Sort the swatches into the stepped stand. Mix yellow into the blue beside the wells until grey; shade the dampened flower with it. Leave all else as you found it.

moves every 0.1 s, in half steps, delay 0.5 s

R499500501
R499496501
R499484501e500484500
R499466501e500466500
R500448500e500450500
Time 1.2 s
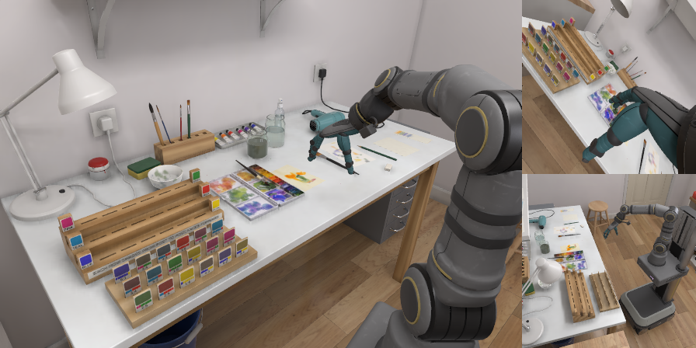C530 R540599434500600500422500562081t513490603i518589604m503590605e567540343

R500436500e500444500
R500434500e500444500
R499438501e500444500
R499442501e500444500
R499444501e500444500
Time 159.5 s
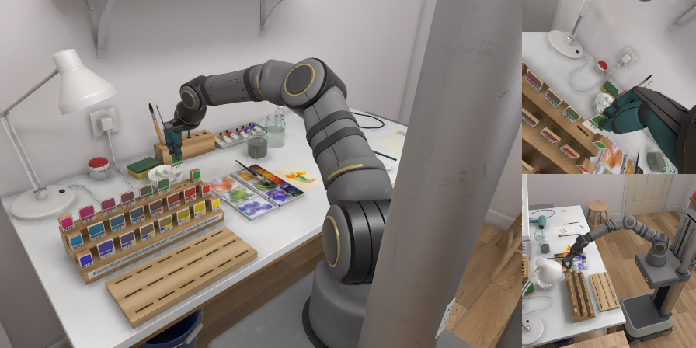C530 R446614471500600499434501575000t512533605i518544606m503546605e521548401

hold
hold
hold
hold
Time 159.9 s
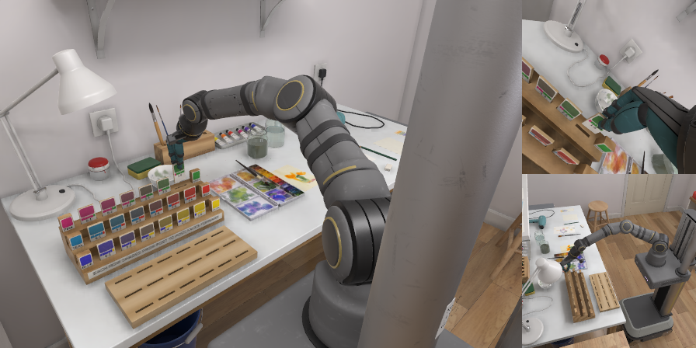C530 R445623475500600499434501575000t512533605i518544606m503546605e519556403

R500502500500502500500
R503504497501508501500
R503508494503512503500e501488496
R505510491503514503500
R505512494503512503500
R503512497
R501514499
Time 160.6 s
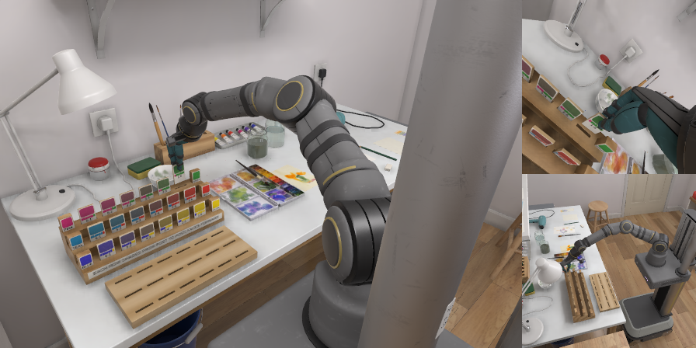C530 R445624474500600500434500575000t512533605i518544606m503546605e518556403

R501514499
R503516500
R500514500
R500514500
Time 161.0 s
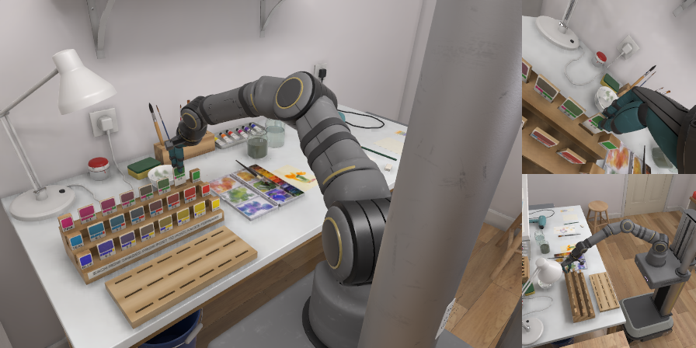C530 R446625473499600501440498580000t512533605i518544606m503546605e518554402

R500510500
hold
hold
hold
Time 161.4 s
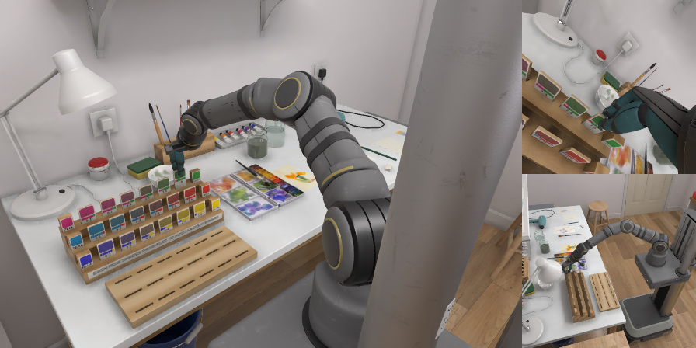C530 R446628473498600502441498581000t512533605i518544606m503546605e518554402

R500500500t503512496i499492497
R500502500t501505499i500497499m500498499
Rt500499500i500501500m500501500
R501502501t500499500i500501500
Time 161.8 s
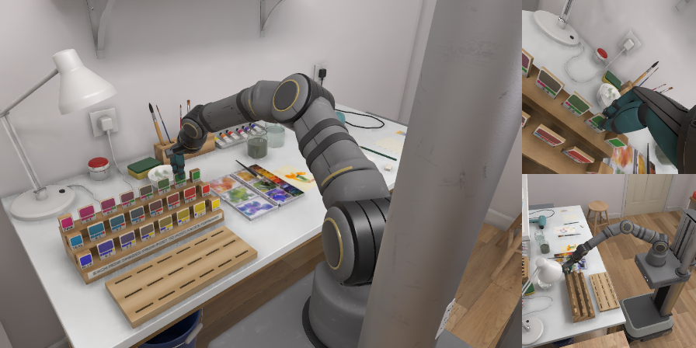C530 R446630473498600502441498581000t512533605i518544606m503546605e517555403

Rt500498500i500502500m500502500
R501498501t500498500i500502500m500503500
R500494500t500495500i500505500m500505500
R501484499t500492499i500510499m500509500
R504454493m500507500
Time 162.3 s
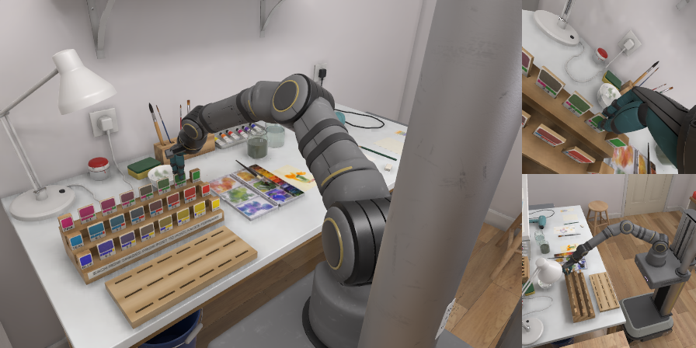C530 R446630473498600502441498581001t512532606i518545606m503547606e517555403

R512428481i499505499m500503499
R527430449499498499500m501500500
R549450414499494499500
R564476388497492497500
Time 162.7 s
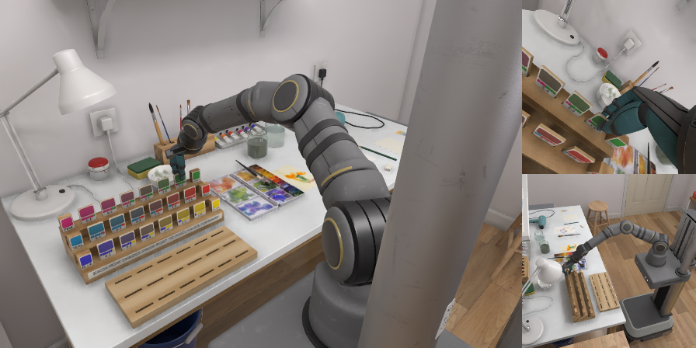C530 R446630473498600502441498581007t512529606i518548606m503550605e517555403

R572490374497492497500e549398423
R575498368497494497500e540406415
R575500371497494497500
R568500381497494497500
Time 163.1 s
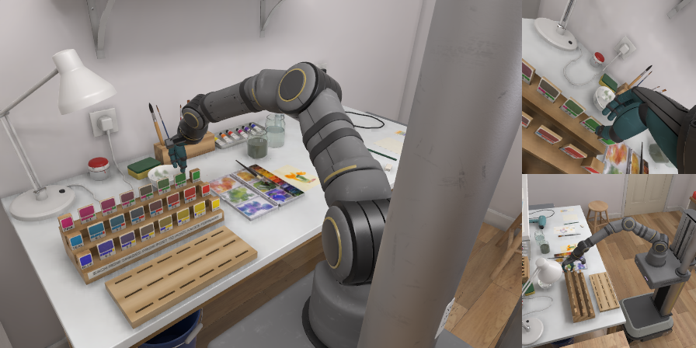C530 R447621470498600502441497581020t512523605i518556605m503556605e520548400

R558502398497494497500
R541502432
hold
hold
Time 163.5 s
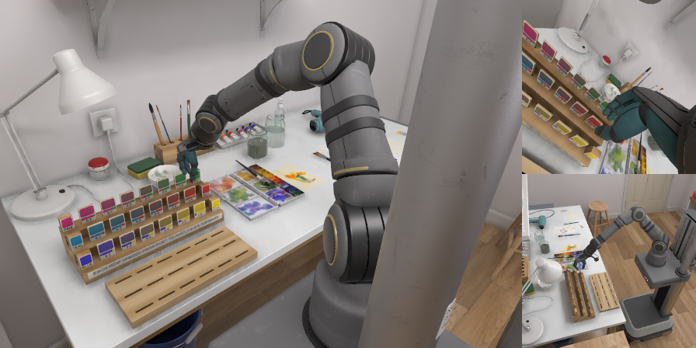C530 R458618452499600502437498578020t512523604i517556605m504556605e528531388

hold
R499502499
hold
hold
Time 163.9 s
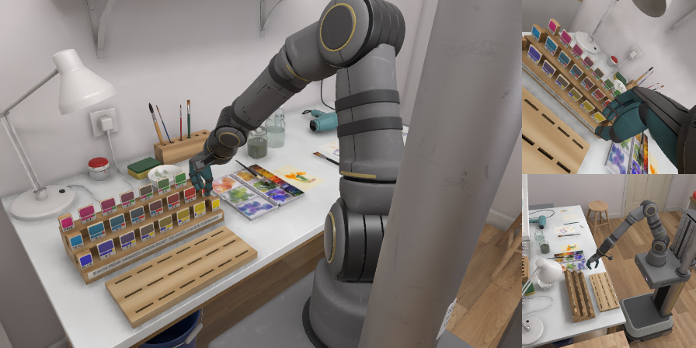C530 R468617434500600501435499576020t512523604i517556605m504556605e531520374

hold
B501498500
B503492500
B505483499
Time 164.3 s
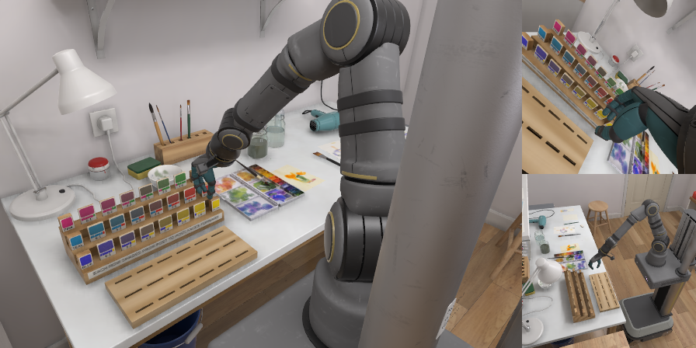C530 R469618433500600501435500576020t512523604i517556605m504556605e531520373

B508474499
B511465499
B513457499
B515450498
B518445498
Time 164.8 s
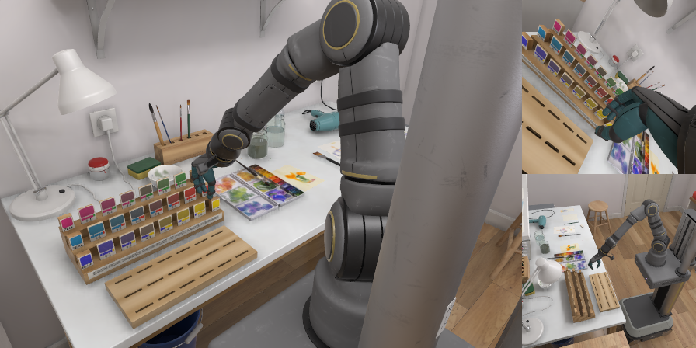C530 R469618433501600501435500576020t512523604i517556605m504556605e532520375

B520440498
B520436498
B520433498
B521432498
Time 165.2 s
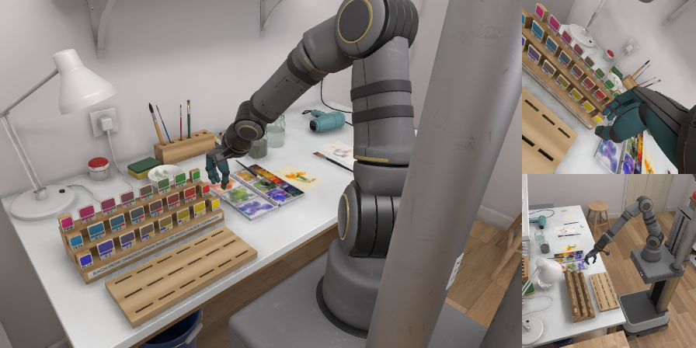C530 R478618446501600501435500576020t512523604i517556605m504556605e539520387

B522432498
B521434498
B520437498
B519440498
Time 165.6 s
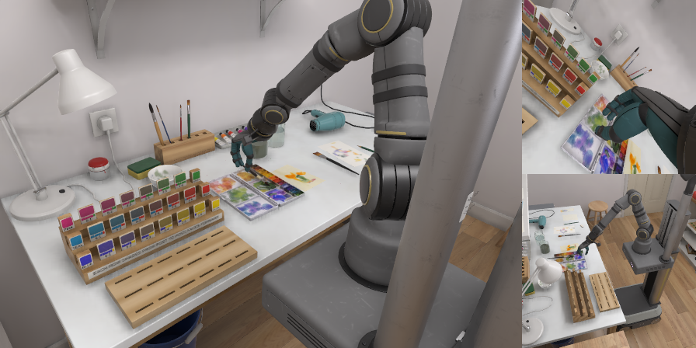C530 R492618469501600501436500576020t512523604i517556605m504556605e553520410

B517445498
B515452499
B513459499
B510467499
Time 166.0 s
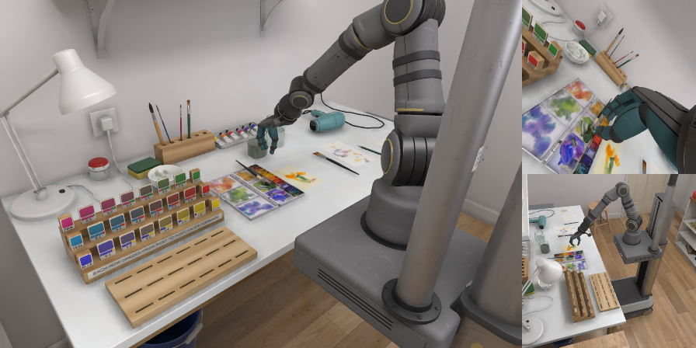C530 R508618496500600500436500577020t512523604i517556605m504556605e569520435

B507476499
B505485499
hold
hold
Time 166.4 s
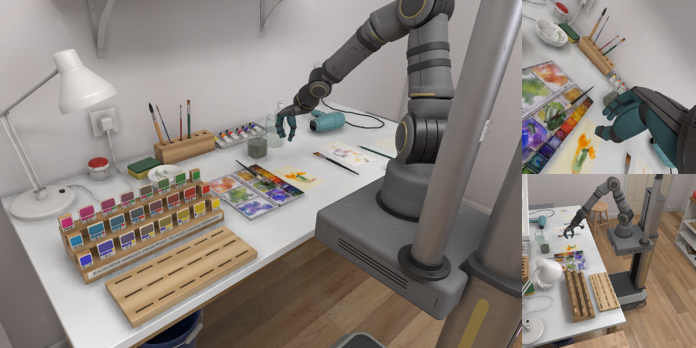C530 R522618517500600500436500577020t512523604i517556605m504556605e582520456

hold
hold
hold
hold
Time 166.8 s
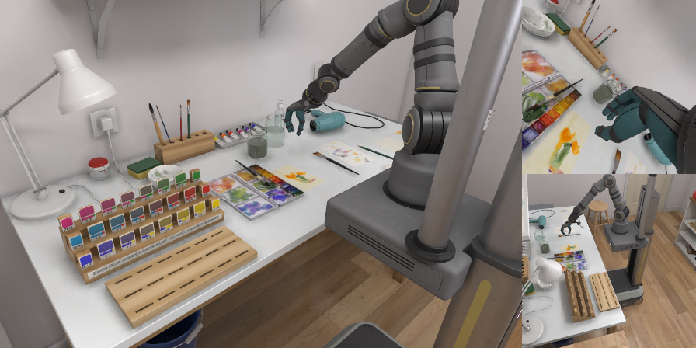C530 R528618527500600500437500577020t512523604i517556605m504556605e589520466

hold
hold
R496500504500496497500
R491500510503492494500
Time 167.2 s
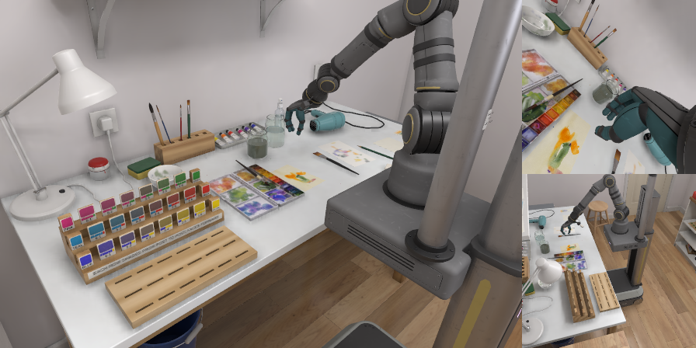C530 R528618527500600500437500577020t512523604i517556605m504556605e589520466

R482502519504484487500e493512523
R474504525506476481500e487518532
R466508528505466474500e483528542
R459512527503458470500e480536549
R451516523499450469500e474544555
R444522517496442469500e469550558
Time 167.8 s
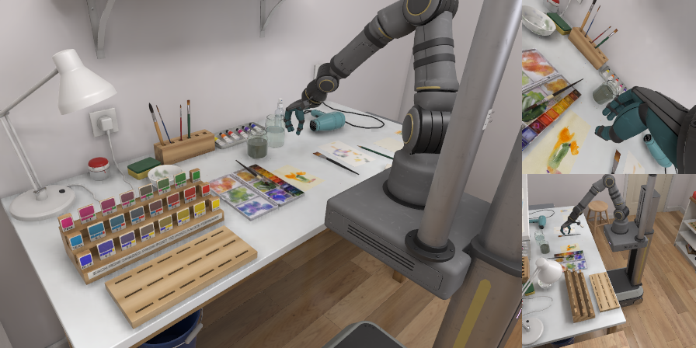C530 R528618527502600501435501576020t512523604i517556605m504556605e589520467

R441526508492432471500e463558558
R439532498486424474500e459564557
R437534489482418478500e456568552
R435536479481416485500e452570546
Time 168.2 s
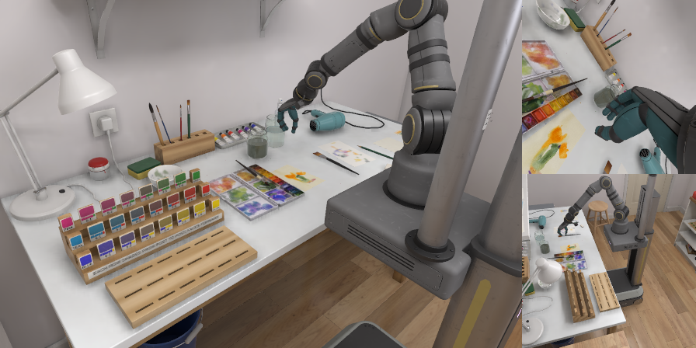C530 R523619532514599505424508565020t512523604i517556605m504556605e587524474

R436534472480416492500e454572539
R441532467480418501500e455570532
R445528466480422507500e460566523
R452526467482432511500e463558517
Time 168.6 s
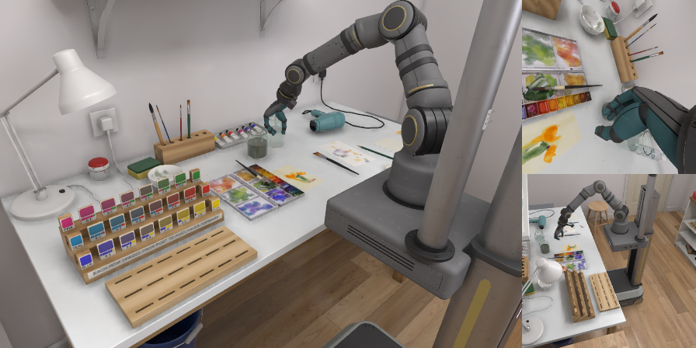C530 R514623534529595509409524534020t512523604i517556605m504556605e581533483

R461520472485442513500e469548513
R469516477489456512500e476538508
R481510485492470509500e486526503
R490504491
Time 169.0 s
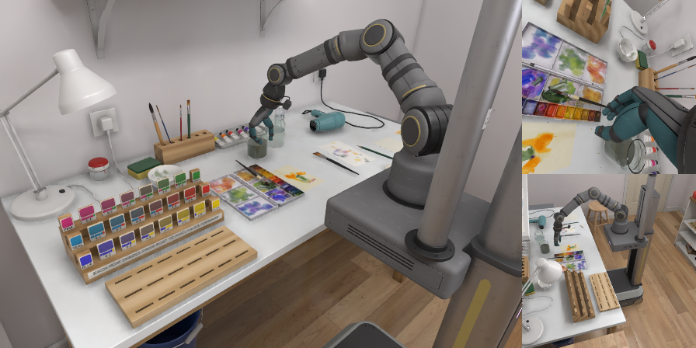C530 R504629530530595512406532486020t512523604i517556605m504556605e573545490

hold
hold
hold
hold
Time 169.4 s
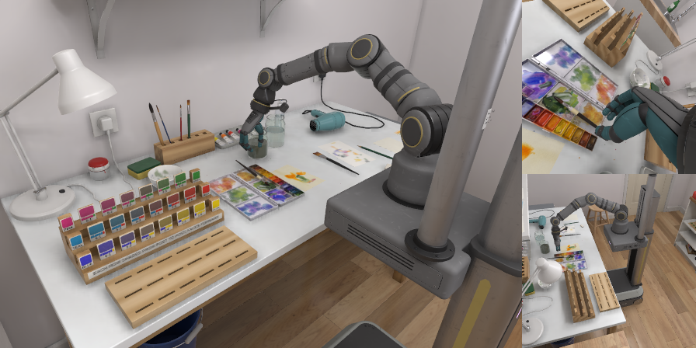C530 R496633525520597512416524452020t512523604i517556605m504556605e568553492

Rt500498500i500503501m500498499
Rt500489502i499513503m500489491
Rt500477501i497524501m500484477
Rt501472499i496527498m501486467
Rt501477497i497520496m501493472
Rm500497481
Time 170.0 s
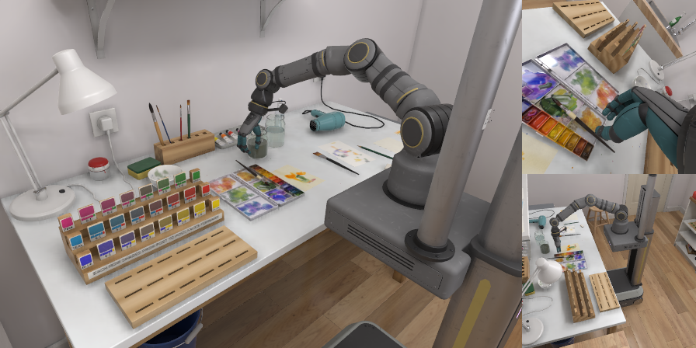C530 R495633524517598511419521446021t512523604i517556605m504556605e566555493

Ri499503499m501498493
Rm500499495
R501500501t500501500i500498500
R500510500t500507501i500492499
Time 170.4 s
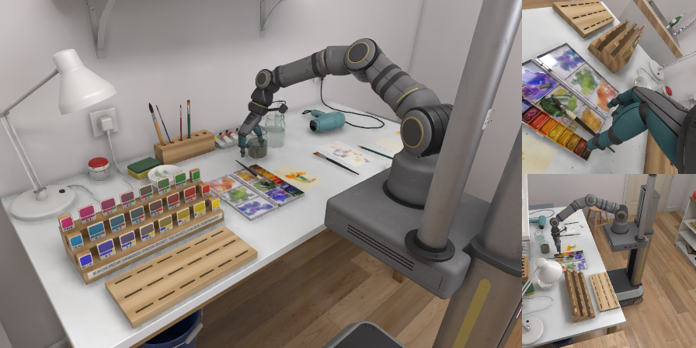C530 R495633524518598511419521446050t513498605i514583606m504538576e566555493

R500524500500498500500t500510499i500488494
R500536500t500512494i500486487
R500540500t500513487i500489488
R500540500501498501500t500510488i500491493
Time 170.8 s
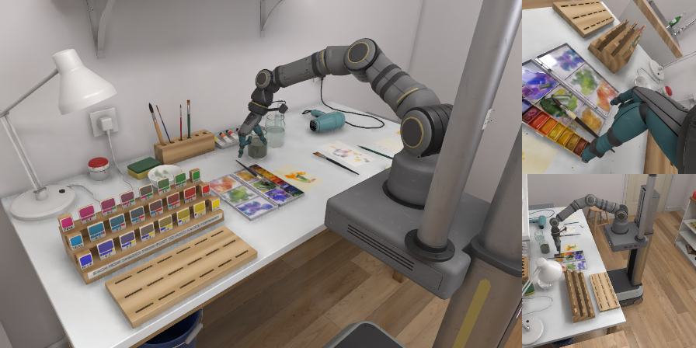C530 R495633524518598511419521446060t513490603i513588604m505536563e566555493

R500542500t500510492i501490498
R500542500500498500500t500509497i501489500
R500542500500498500500t501511499i501495500
R500540500t501510500i500495500
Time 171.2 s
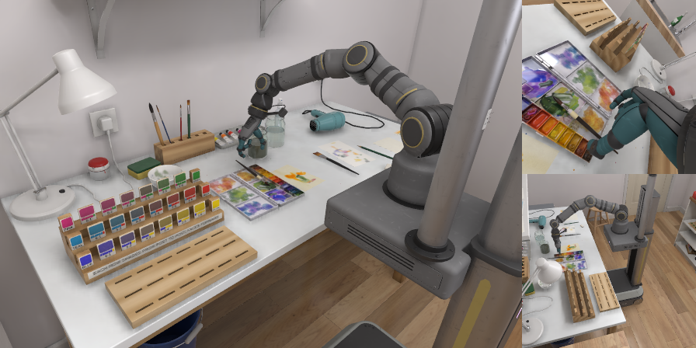C530 R495637524518598511419521445038t513503601i513571596m505536562e566557493

R501542499500498500500t500499500i500498499
R500538500t499494500i500499500
R500536500500498500500t500499500i500498500
R500524500t500503499
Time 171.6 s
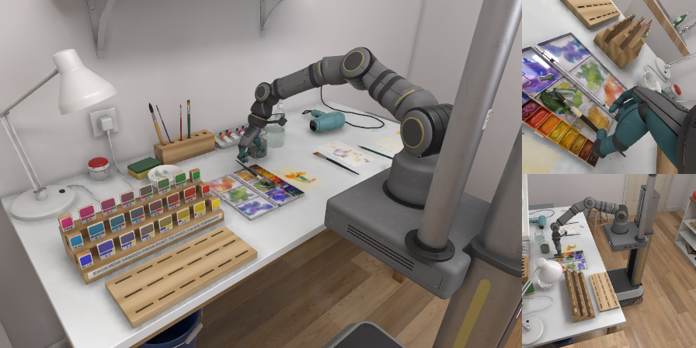C530 R495644524517598512420521444020t513515591i514559592m505536562e565561494

Rt501504500
Rt501504500
Rt500501500i500499500
Rt500502499i501496499m500500499
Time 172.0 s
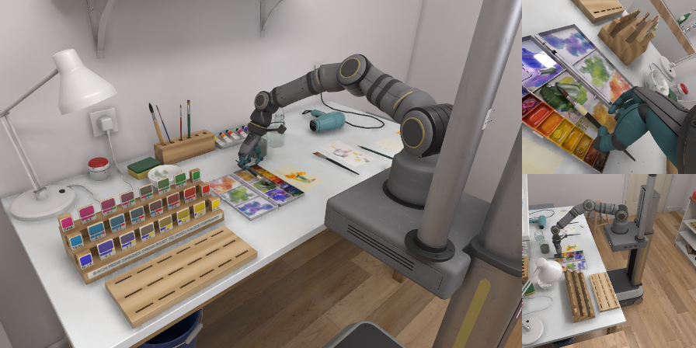C530 R495651523517598512420521443017t513517591i514557592m505536562e564565495

Rt500503500i500499500m500501500
Rt500502499i500498499
Rt500501500i499502500m500500501
Ri500501500
hold
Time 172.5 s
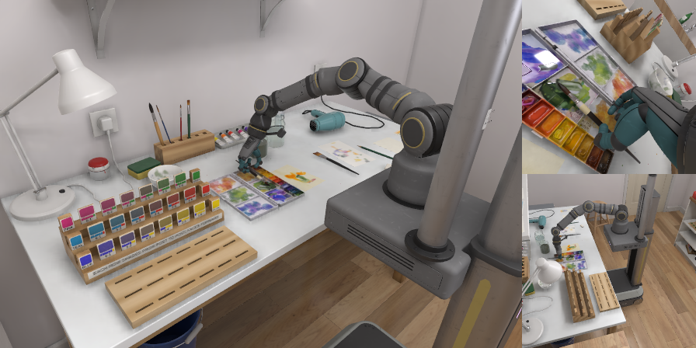C530 R495653523517598512421521443011t514522591i514555592m505536562e563567495

hold
R503512503
R506524505500502503500
R507530507
R506524505
R503514503500502500500
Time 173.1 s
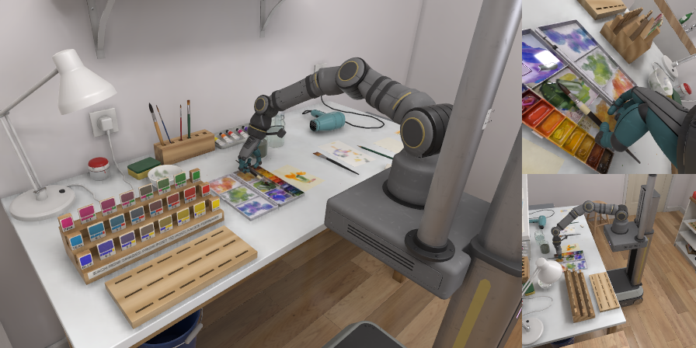C530 R495653523517598512421521443009t514524590i515554591m505536562e563567495

hold
hold
hold
Rt500502500i500498500
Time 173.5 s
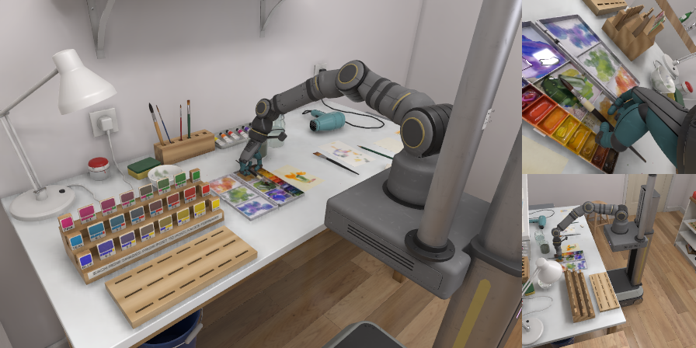C530 R495657524516598512420520444009t514524590i515554591m505536562e563569495

Rt500505500i500495500
R503500500
Ri500495500
Ri500495500
Rt500501500i500495500
Rt500498500i500499500
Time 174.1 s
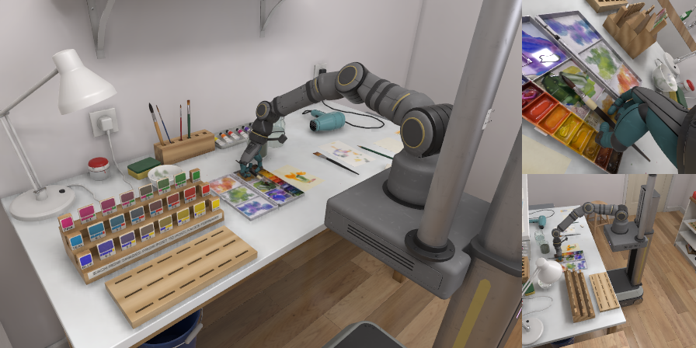C530 R496658524517598512420520444008t514524590i515554591m505536562e563571495

R500498500t501501499i501498498m500500499
R500490500t501504498i501496497m500500497
R500480500t501506497
R500464500t501507498i501495498m500500497
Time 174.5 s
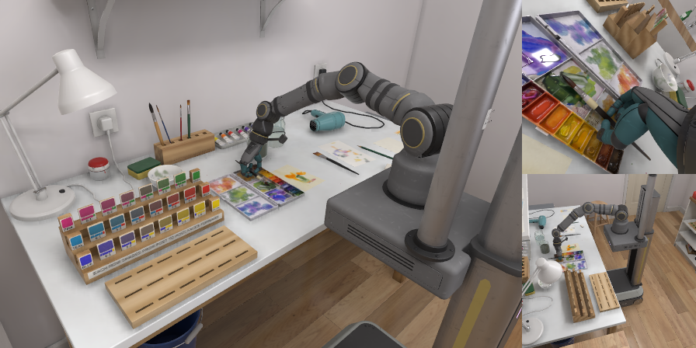C530 R496658524517598512420520444001t514528590i515549592m505536562e563570495

R500454500m500500497
R501460501501500499500i501494498
Rm500500497
Rt500506497
